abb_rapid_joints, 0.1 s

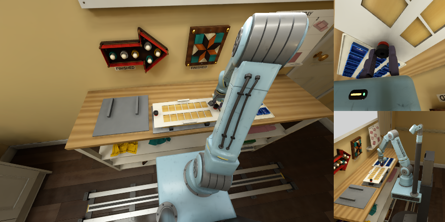R joints 16 22 -14 123 -2 42 -7, 419 -182 77, 0 1 -100, 65 76 1, 28. Torso joints 495. Base. Camera 13 175 614, 59 -8 -80, -13 -99 0
MoveAbsJ [15.9,22.0,-13.7,122.9,-1.6,42.5,-6.9], vmax, fine, tool0;
g_MoveTo 28.3;
Set_torso [495.1];
Set_base [0.0,0.0,0.0];

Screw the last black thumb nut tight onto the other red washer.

MoveAbsJ [10.4,23.3,-21.5,122.0,3.7,43.4,16.2], vmax, fine, tool0;
g_MoveTo 0.0;
Set_base [0.0,-0.2,0.0];
